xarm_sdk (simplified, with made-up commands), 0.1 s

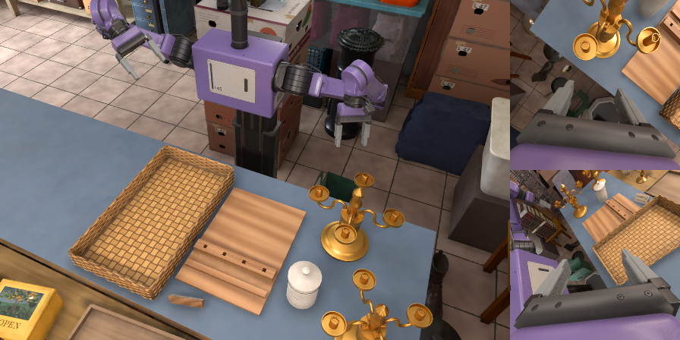R 399 -153 434, 17 74 -66, 88 -41 -24, 94. L 292 503 269, 30 16 -94, 46 -89 0, 75. Base. Camera 1272 596 1101, -64 -28 -72, -40 92 1
right.set_servo_cartesian([399.2, -152.5, 434.1, -160.1, -45.8, 50.6])
right.set_gripper_position(850)
left.set_servo_cartesian([292.4, 503.5, 269.4, -180.0, -19.6, 27.5])
left.set_gripper_position(680)
base.move(0.0, 0.0, 0.0)

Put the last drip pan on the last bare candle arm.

finish()
